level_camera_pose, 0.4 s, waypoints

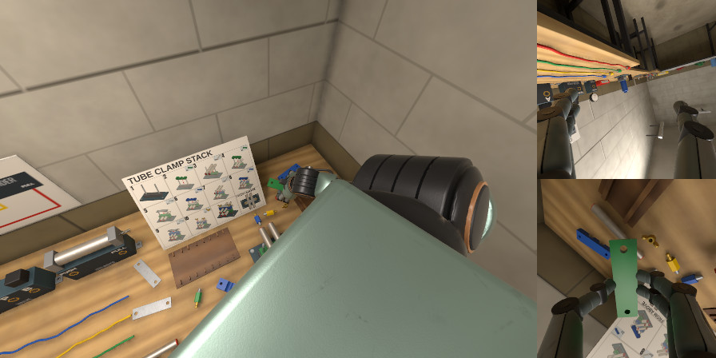R 58 693 464, -19 84 51, -32 44 -84, 26, tips 0 -23 144, 12 20 146, -12 20 146. L -526 690 -270, -95 29 -10, 1 -30 -95, 126, tips 0 75 145, 12 -74 147, -12 -74 147. Base. Head -47 54. Camera 824, 0 81 59, 100 0 0
R515673366481584551468544416026t500500500i500500500m500500500 L368673182405529490501470405126t500500500i500500500m500500500 B500500500 E500500

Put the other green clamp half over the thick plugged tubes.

R506668341492597521517522404012t500522491i500484494m500482494 B499500500
